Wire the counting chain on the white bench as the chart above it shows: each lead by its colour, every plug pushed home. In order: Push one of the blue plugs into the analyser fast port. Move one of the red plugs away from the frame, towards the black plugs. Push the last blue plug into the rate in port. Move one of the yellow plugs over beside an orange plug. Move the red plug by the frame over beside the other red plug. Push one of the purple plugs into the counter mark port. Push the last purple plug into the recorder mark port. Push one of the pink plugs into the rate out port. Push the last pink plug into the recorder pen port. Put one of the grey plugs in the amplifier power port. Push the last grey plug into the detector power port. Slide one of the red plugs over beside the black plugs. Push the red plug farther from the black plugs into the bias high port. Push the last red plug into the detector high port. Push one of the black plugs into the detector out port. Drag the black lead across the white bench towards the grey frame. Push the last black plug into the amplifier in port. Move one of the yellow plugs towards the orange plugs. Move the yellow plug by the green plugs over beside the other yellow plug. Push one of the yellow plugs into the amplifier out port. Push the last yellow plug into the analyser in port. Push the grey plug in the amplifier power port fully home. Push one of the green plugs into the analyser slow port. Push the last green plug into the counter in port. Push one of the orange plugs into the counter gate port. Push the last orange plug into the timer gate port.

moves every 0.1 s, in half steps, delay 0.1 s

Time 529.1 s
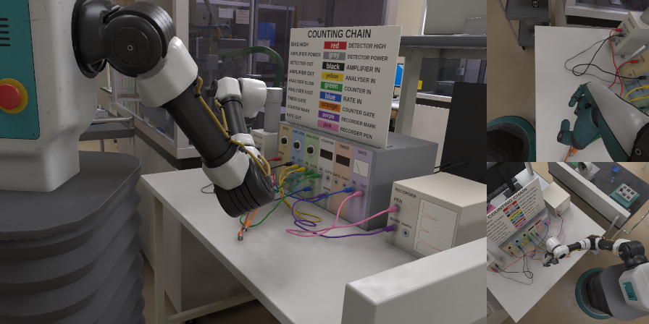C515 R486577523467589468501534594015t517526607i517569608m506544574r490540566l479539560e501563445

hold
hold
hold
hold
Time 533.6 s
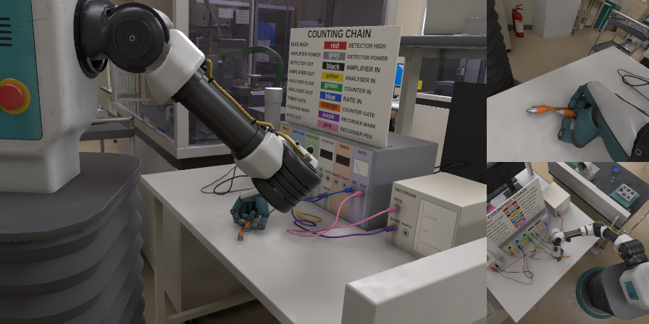C515 R507613504484596475417500556009t517530607i517565608m506544574r490540566l479539560e519552428

Ri500495500
Rt500501500i500495500
Rt500503500i500495500
R498496501t500504500i500495500
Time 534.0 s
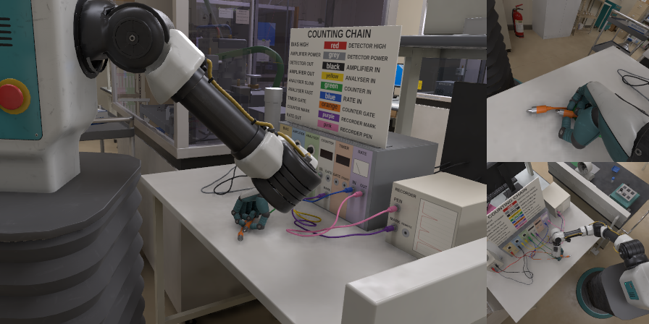C515 R507613503484596475417500556005t517531607i518559608m506544574r490540566l479539560e519552428

Rt500504500i500497500
Rt501504497i501495497m500500499l500501499
Rt501510494i502490493m500500497r500500497l500500497
Rt502515491i503485490l501500497
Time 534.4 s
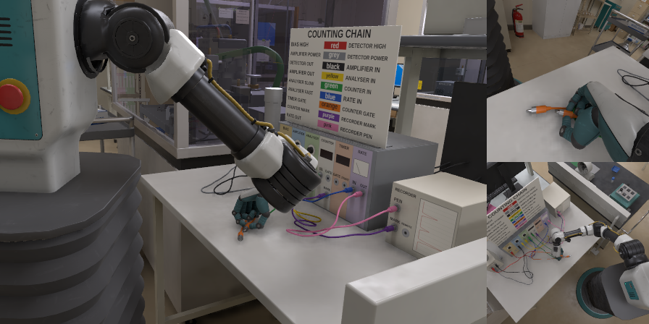C515 R507613504484596475417500556002t517533607i518557608m506544574r490540566l479539559e519552428

Ri503486491m500500497r500500497l501500497
Ri503486492m500500497r500500497l501501497
Rt500510495i501490495m500500497r500500497
Rt500507497i501492496m500500497r500500497l500500498
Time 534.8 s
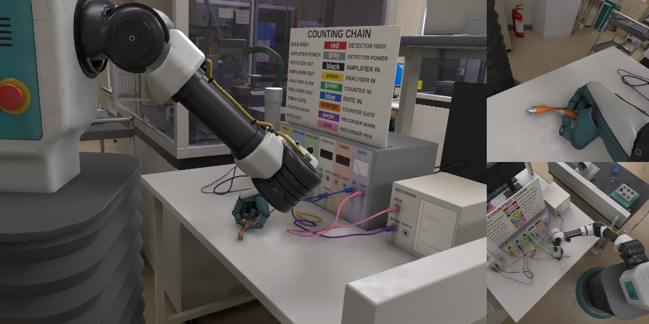C515 R507613504484596475417500556001t518534606i518557608m507544570r490540561l479540555e519552428

Rm500500497r500500497l500500498
Rm500500497l500500498
Rm500500497r500501498l500501498
R498496499
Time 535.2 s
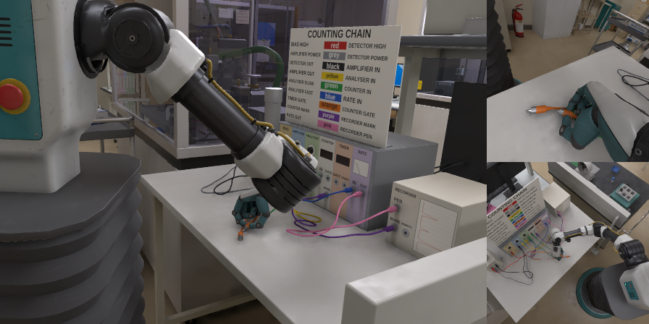C515 R507613504484596475417500556001t518534607i518557608m507544566r491540558l479540553e519552428

R498490499t500506497m500501498l500501499
R500484500i502493496m500501498r499501499l500501499
R503466503502500499500
R504448505r499501499
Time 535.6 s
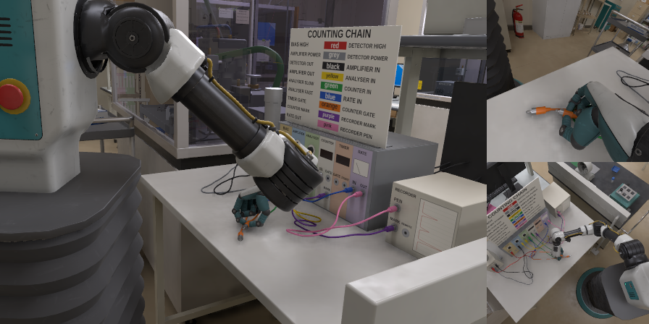C515 R507611504484596475417500556002t518534607i519557608m507545563r490541557l479541551e520551428

R504426507r500502499
R505414509498502499500
R508412512494510500500t500505497i500494497
R509422516489520499500
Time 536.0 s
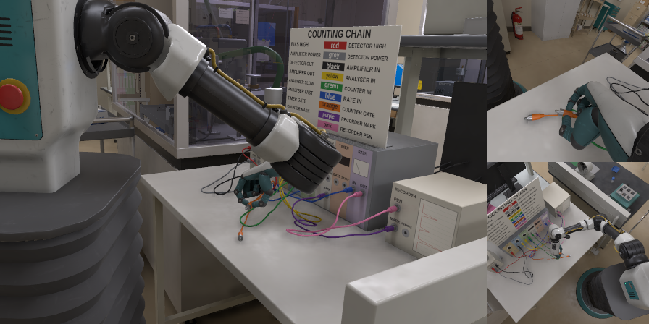C515 R508596505484596476418501557002t518534607i520557608m507545563r490543556l478541551e527543427

R512440519485532498500
R513454523480542495500
R516470527476550497500
R519478528476554495500
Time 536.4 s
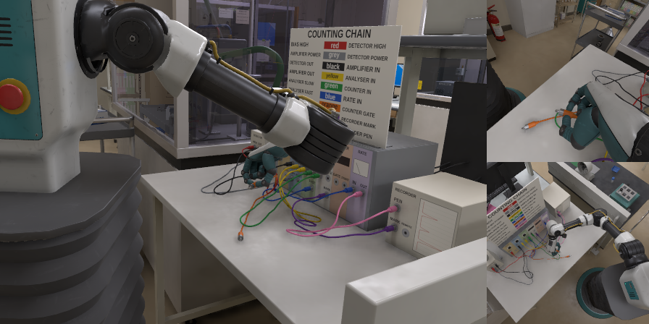C515 R511585509479593469434510574002t518534607i519557608m507545563r490543556l478541551e532534428

R518486526476556495500
R518488526477558494500
R517492524479558493500
R517494524481560493500
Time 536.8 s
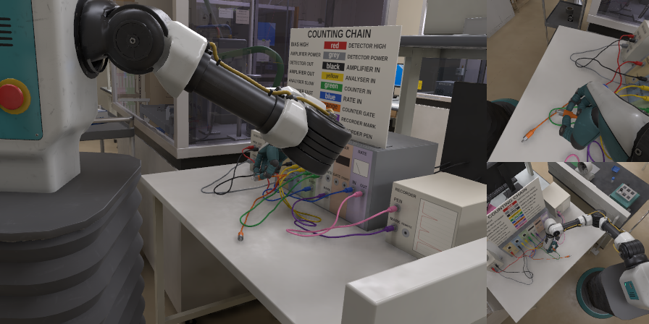C515 R515583515469588464468526591002t518534607i519557608m507545563r490543556l478541551e531535430

R517496522483560492500
R518498520485560492500
R516498518486560494500
R515498516486562496500
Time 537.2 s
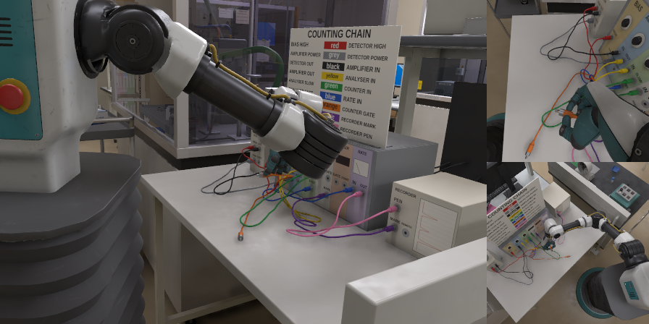C515 R518582519458586469509538592002t518534607i519557608m507545563r490543556l478541551e530537431

R515498514486560496500
R514498513486560496500
R514496511489560497500
R514496511491562498500
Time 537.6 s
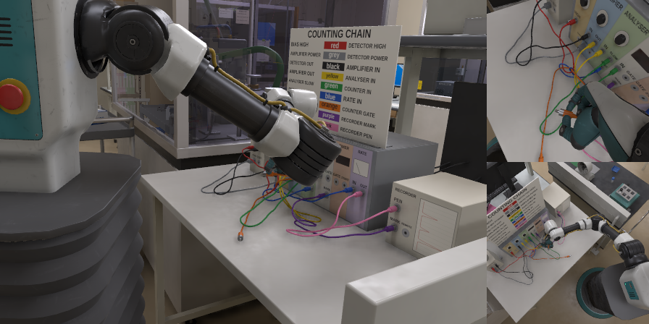C515 R521583523450584481546545576002t518534606i519557608m507545563r490543556l478541551e528541432

R513496509491562498500
R513496509491562498500
R515494508493562498500
R517494508495562497500
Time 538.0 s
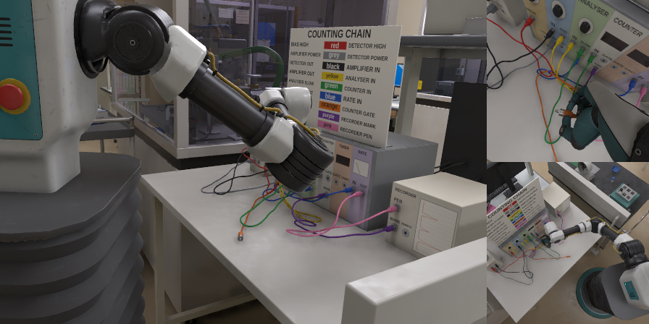C515 R524582526446584499574548547002t518534606i519557608m507545563r490543556l478541551e525544433

R519494507497564497500
R519494509499562496500
R521496508501562496500
R523496508503562495500
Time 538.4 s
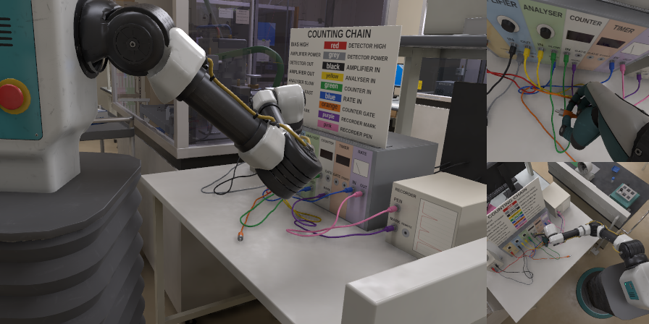C515 R529582528452585521588547510002t518534606i519557608m507545563r490543556l478541551e521549436

R528498509507562494500
R530498510508562491500
R532502509508562491500
R534504511510562491500t499506498i501493496
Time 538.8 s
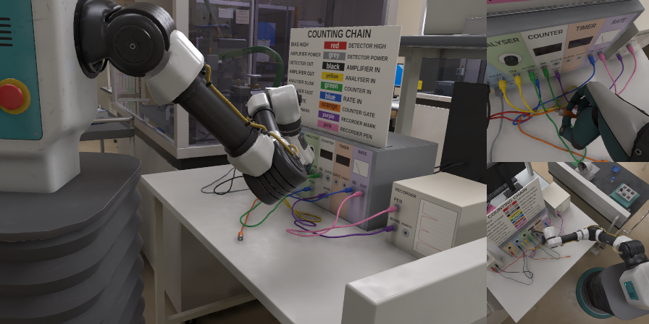C515 R536582531470585542586544473002t518534606i519557608m507545563r490543556l478541551e515553440

R537508512511560488500t499506497i501492495
R541510511511560488500t500507497
R541516511511560488500t500508496i502490494
R541520511513560488500t500509495
